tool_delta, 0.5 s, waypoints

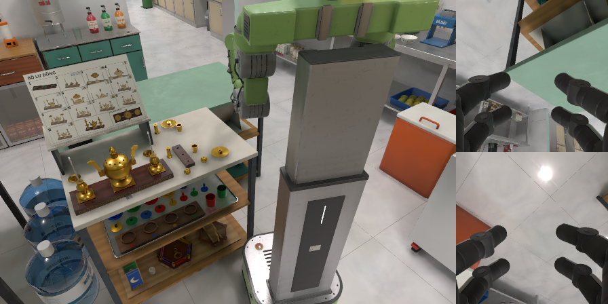R 670 691 1374, 6 97 24, -97 0 24, 45, tips 18 -31 147, 18 31 147, -18 30 147, -18 -31 147. L 48 643 1522, 11 82 56, -99 3 14, 41, tips 19 28 147, 18 -28 147, -18 -28 146, -18 28 146. Base. Camera 901, -2 61 79, 100 3 0

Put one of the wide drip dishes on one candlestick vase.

R500500500500500500501t500500500i500500500m500500500r500500500 L540568508482499475485t500494499i500507499m500505499r500494499 B500500500
